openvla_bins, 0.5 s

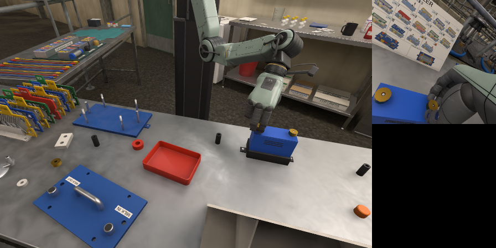R 250 4 635, -2 78 62, -59 49 -64, 16, tips 20 38 148, 30 73 149, 8 74 149, -13 48 77. Camera 518, 2 -79 -62

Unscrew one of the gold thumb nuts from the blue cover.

128 128 127 131 15 40 1 129 135 125 128 124 127 127 125 126 128 129 124
